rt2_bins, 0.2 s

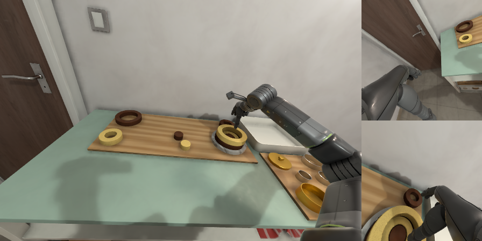R 495 -618 140, 11 -11 -99, 70 -70 16, 96, tips 15 -10 124, 24 103 125, 6 104 125, -10 41 65, -22 39 58. L 374 350 377, 0 0 -100, -100 0 0, 96, tips 15 12 123, 21 -106 124, 4 -106 125, -13 -107 122, -28 -104 102. Base. Head -32 21. Camera 187 -50 442, 69 -50 -52, -52 -85 12

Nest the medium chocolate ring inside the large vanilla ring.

0 154 101 126 139 139 127 0 128 128 128 128 129 128 128 128 128 128 127 129 128 128 128 128 128 128 128 128 128 0 128 128 128 128 128 128 128 128 128 128 128 128 128 128 128 128 128 128 128 128
